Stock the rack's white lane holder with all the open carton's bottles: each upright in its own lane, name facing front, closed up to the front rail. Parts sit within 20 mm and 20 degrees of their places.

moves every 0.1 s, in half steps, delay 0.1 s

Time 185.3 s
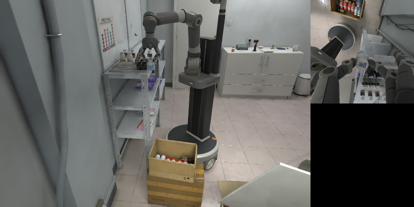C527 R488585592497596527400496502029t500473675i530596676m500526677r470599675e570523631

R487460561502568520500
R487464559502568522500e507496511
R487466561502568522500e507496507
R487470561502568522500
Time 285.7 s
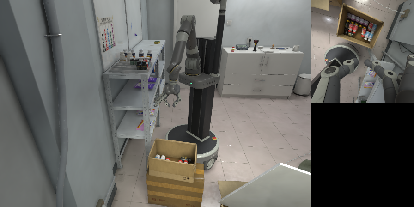C527 R526668563495600503400495495013t500478675i530621660m500514676r470618663e560527626

R525620458494516498500t500499501i500505495m500503502r500508493
R525620458496516500500t500501500i500502498m500499500r500507494
R527620458496516500500t500499501i500503498m500501501r500507494
R527620458496516500500t500502499i500500501m500497499r500504496
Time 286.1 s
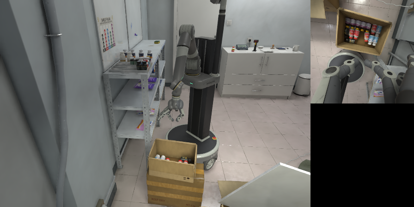C527 R533694553497600502400497508011t500480675i530622659m500514676r470619662e555541606

R525618460496516500500t500500501i500502498m500504502r500505496
R525620458496516498500r500505496
R523620458496516498500i500502498r500503497
R521618464496514500500i500505496r500503497
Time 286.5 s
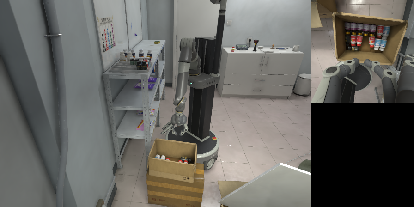C527 R539720544500600502402499521013t500480676i530620661m500516678r470623659e554561588

R516614471496512500500m500501500
R507604483496508500500i500503497
R501598492
R496592500
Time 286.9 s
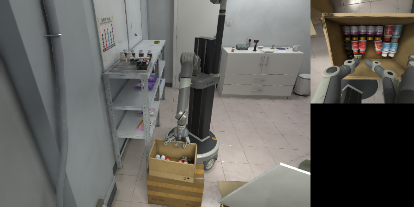C527 R543742539501600501404500528014t500480676i530625657m500517678r470624657e555583577

R494590502498500502500
R494588502
R496586500
R498574500
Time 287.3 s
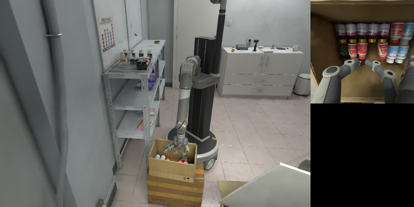C527 R543764538501600501404500529014t500480676i530625657m500518678r470624657e554601573

R498558502
R498532500
hold
hold
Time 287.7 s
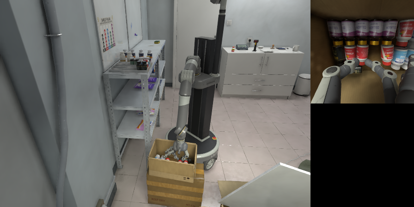C527 R543775538500600501404500529014t500480676i530625657m500518678r470624657e554614573

hold
hold
R500520502
R500540502
R500544502
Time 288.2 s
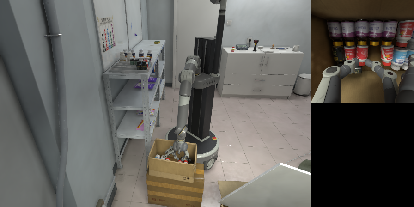C527 R543776538500600500404500529014t500480676i530625657m500518678r470624657e554615573

R500534500e494532506
R500526500
R498520500
hold
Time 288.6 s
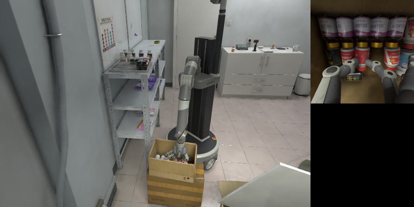C527 R543784539500600501404500529014t500480676i530625657m500518678r470624657e553624574

R498504502
R485502507
R471502512
R463504513
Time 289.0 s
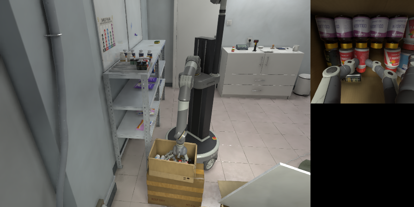C527 R541785539500600500404500529015t500480676i530625657m500518678r470624657e552624574

R463506513
R479504508
R492500505t500497501m500503500
R500484502
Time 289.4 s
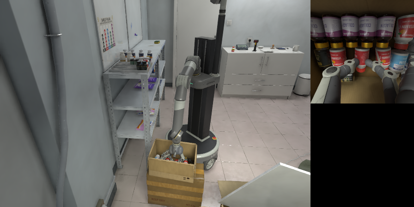C527 R535785541500600500404500529015t500480676i530625657m500518678r470624657e547625576

R500468502t500495500m500504500
R500460498t500495500m500504500
R500462498t500497500
R500478500
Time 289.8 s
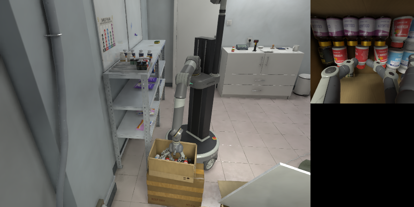C527 R535780541500600500404500529023t500476676i530625657m500522678r470624657e547619575

hold
hold
hold
R509500517503502508500t500496500m500503500
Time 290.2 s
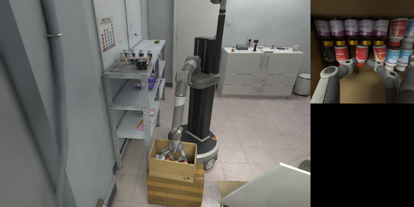C527 R535777541500600500404500529026t500474676i530625657m500524678r470624657e547616575

R516502531505504516500
R521502534505504518500t500493500m500506500
R516502531505502516500
R509500519
